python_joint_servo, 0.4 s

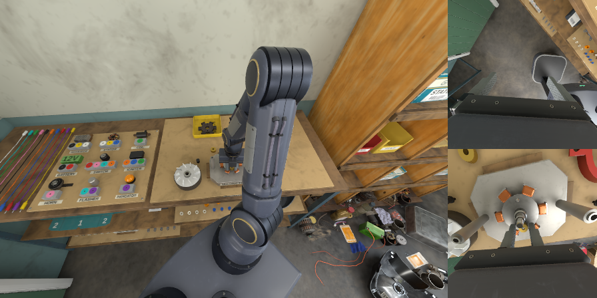R joints -3 18 -37 130 -14 25 25, 297 -349 82, 1 0 -100, -69 -73 0, 28. L joints 21 -3 -6 94 -18 80 -25, 326 440 327, 0 0 -100, 0 -100 0, 110. Torso joints 582. Base. Head -43 52. Camera 27 -51 739, 45 -42 -79, -68 -73 0
right.servo_j([-0.054, 0.320, -0.639, 2.261, -0.252, 0.442, 0.432])
right.gripper.move(0.028)
left.servo_j([0.364, -0.046, -0.097, 1.633, -0.321, 1.404, -0.431])
left.gripper.move(0.110)
torso.move(0.582)
base.move(0.000, 0.000, 0.000)
head.move(-0.745, 0.909)

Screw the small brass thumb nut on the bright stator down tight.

right.servo_j([-0.091, 0.267, -0.658, 2.258, -0.274, 0.500, 0.452])
right.gripper.move(0.033)
